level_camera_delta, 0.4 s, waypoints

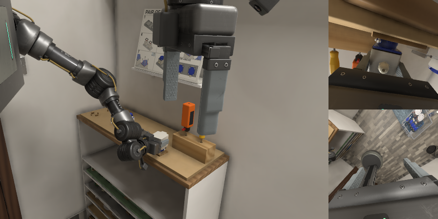R 34 103 292, 0 100 0, 32 0 -95, 110. L 5 499 935, 54 17 83, -84 1 54, 59. Base. Camera 570, 2 35 94, 100 -5 0

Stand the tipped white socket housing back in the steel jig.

R500500500 L494499504499500501490
